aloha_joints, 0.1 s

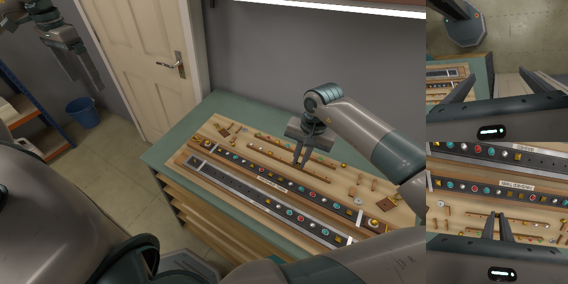R joints 80 49 -81 106 -96 93 -120, 593 -283 83, 1 0 -100, 7 100 0, 13. L joints 118 73 -84 124 -63 112 -123, 401 397 334, 0 0 -100, 0 100 0, 128. Torso joints 712. Base. Camera 118 -285 666, 54 39 -74, 51 -86 -8
[2.068, 1.273, -1.466, 2.168, -1.096, 1.950, -2.146, 1.00, 1.395, 0.858, -1.413, 1.842, -1.684, 1.621, -2.096, 0.10, 0.712, 0.000, 0.000, 0.000]

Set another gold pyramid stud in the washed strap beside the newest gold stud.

[2.068, 1.273, -1.466, 2.168, -1.097, 1.950, -2.146, 1.00, 1.398, 0.875, -1.426, 2.042, -1.665, 1.632, -1.912, 0.00, 0.712, 0.000, 0.000, 0.000]
